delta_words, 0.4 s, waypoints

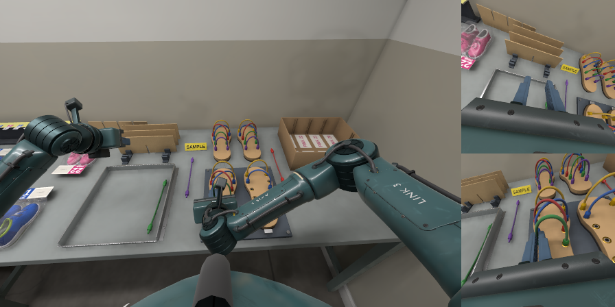R -52 467 342, -14 49 86, 99 -1 16, 5. L -338 334 434, -3 66 75, 99 -7 10, 31. Base. Camera 540, 0 66 75, 100 0 0

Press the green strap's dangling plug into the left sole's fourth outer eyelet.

R right 1 down 19 tipnear 1 close 4 L right 0 B500500500
